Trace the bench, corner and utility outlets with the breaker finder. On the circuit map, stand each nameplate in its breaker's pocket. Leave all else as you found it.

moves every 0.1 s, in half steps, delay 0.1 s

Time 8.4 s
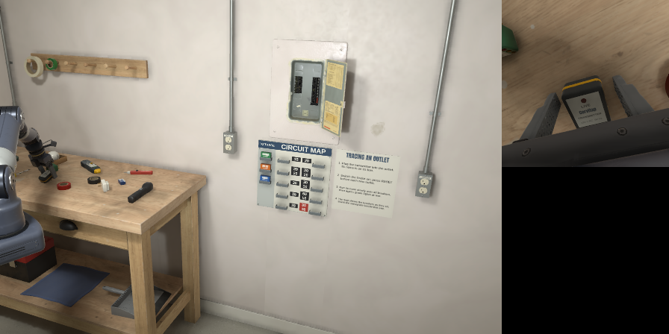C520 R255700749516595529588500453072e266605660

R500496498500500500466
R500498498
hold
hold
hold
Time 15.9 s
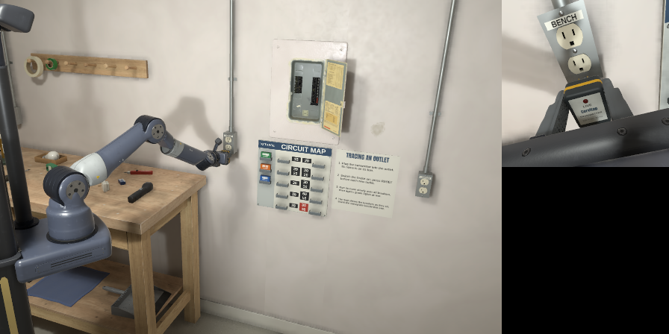C520 R471667748535516592594500465044e406608641

hold
R500476498
R500458500
R502468502
R502488506
R505498512
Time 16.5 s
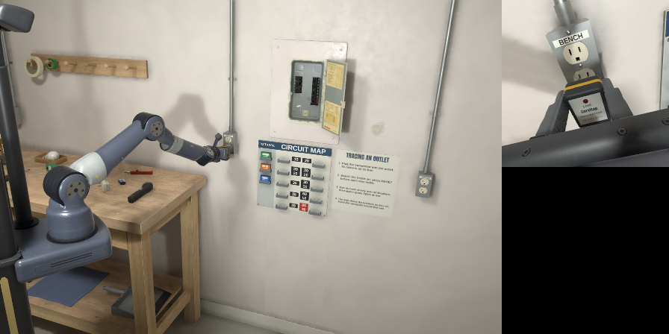C520 R472661749535516592594500465044e406606640

R505496516
R504496510
hold
hold
R502496510
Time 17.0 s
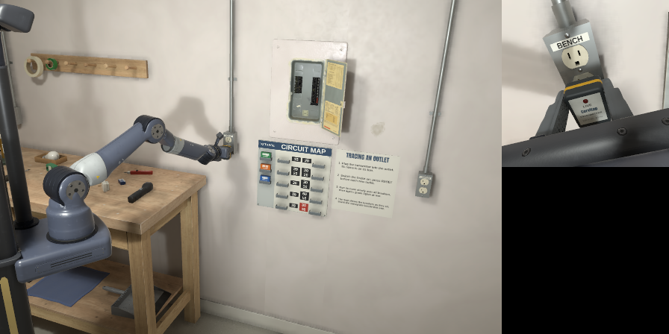C520 R473661752535517592594500465044e406608641

R507496522
R509496530
R509496530
R509496528
hold
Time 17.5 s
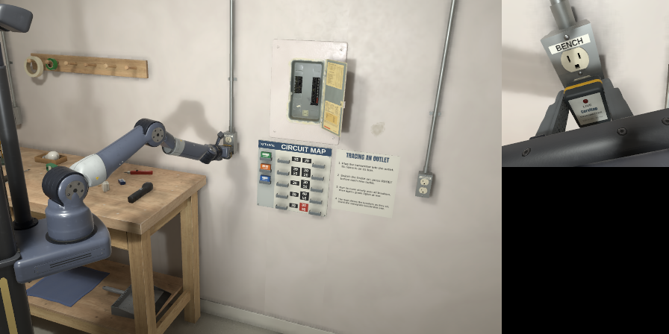C520 R474661754534517592594500465044e406612642

hold
hold
R502496508
R498496500502500498512
R498496498
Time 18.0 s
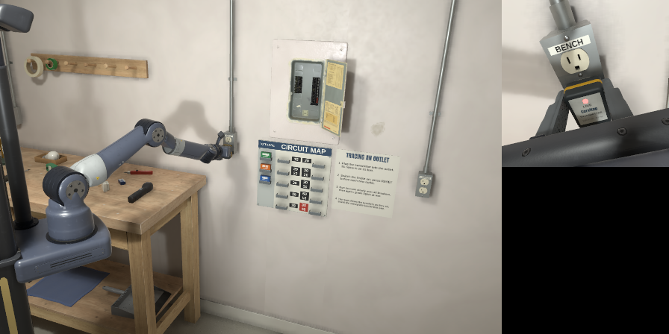C520 R474661755534517592594500465044e406612643

hold
hold
R498496490
R488492467
R479486437498502502518
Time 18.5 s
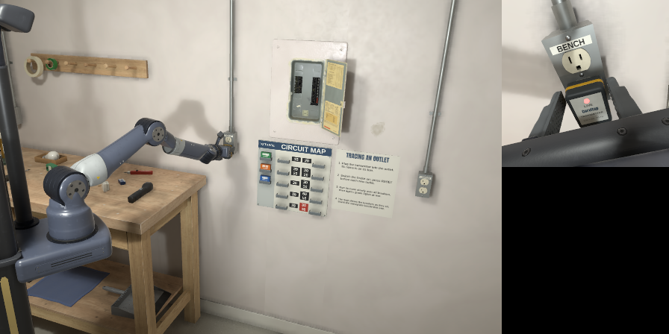C520 R473661754534516593594500465056e406611643

R472482415490510502500
R467484403482516503500
R463486398468522506500
R461490396454526508500
R459492408454522508500
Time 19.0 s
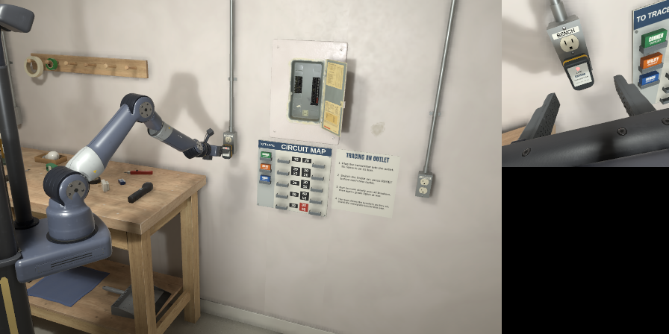C520 R465657729546533582588495453074e398586632

R466494424460516508500
R482498455476508505500
hold
R498500496
hold
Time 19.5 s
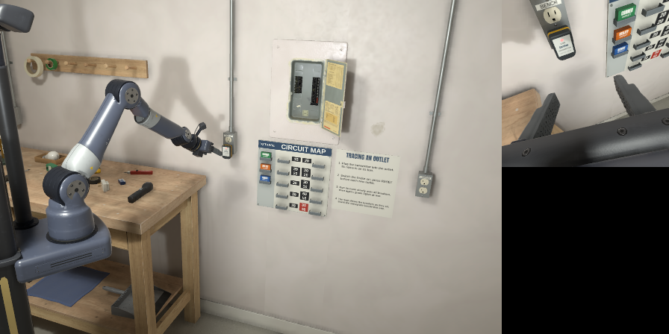C520 R460657717551553568584487447074e389573624

hold
B498505502
B495514506
B491524511
B488534516
B485541520
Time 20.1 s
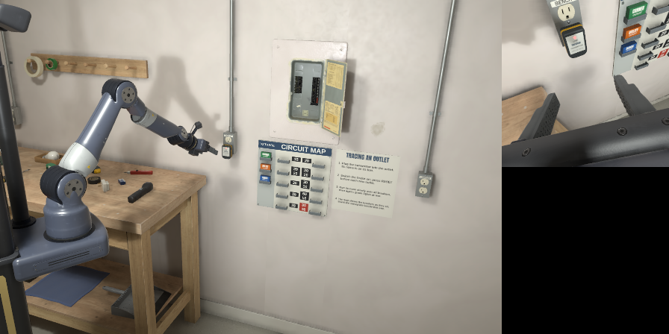C520 R452656722550553569585487448074e383573629

B482549523
B479554525
B477560528
B476562530
B476563530
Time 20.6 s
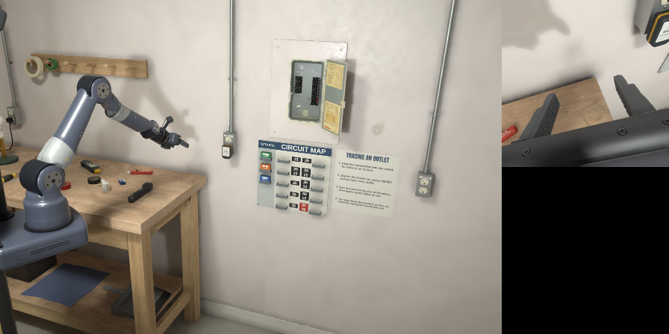C520 R413656747543553573589487456074e352573648

B476562529
B477561529
B478557528
B480552525
R500498496500500500500 B483545521
